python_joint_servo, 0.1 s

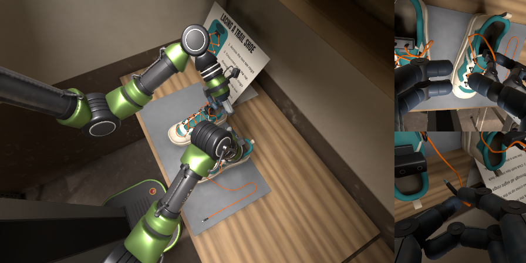R joints -29 10 101 -24 -89 -57, 586 35 211, 50 48 -73, -18 87 45, 0, tips 0 -8 145, 12 6 145, -12 -21 97. L joints 1 16 101 53 -99 109, 583 115 260, 14 -22 -97, 7 -97 23, 14, tips 0 16 129, 12 -16 131, -12 -15 131. Torso joints 743. Base. Camera 361 -136 800, 19 37 -91, 89 -45 0
right.servo_j([-0.504, 0.168, 1.760, -0.423, -1.547, -0.989])
right.gripper.move(0.000)
right.move_thumb(0.000, -0.008, 0.145)
right.move_index(0.012, 0.006, 0.145)
right.move_middle(-0.012, -0.021, 0.097)
left.servo_j([0.022, 0.285, 1.767, 0.931, -1.722, 1.900])
left.gripper.move(0.014)
left.move_thumb(0.000, 0.016, 0.129)
left.move_index(0.012, -0.016, 0.131)
left.move_middle(-0.012, -0.015, 0.131)
torso.move(0.743)
base.move(0.000, 0.000, 0.000)

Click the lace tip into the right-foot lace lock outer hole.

right.servo_j([-0.469, 0.142, 1.771, -0.422, -1.520, -1.028])
right.move_thumb(0.000, -0.007, 0.145)
right.move_index(0.012, 0.005, 0.145)
right.move_middle(-0.012, -0.022, 0.097)
left.servo_j([0.010, 0.380, 1.639, 0.946, -1.793, 2.015])
left.gripper.move(0.015)
left.move_middle(-0.012, -0.014, 0.130)
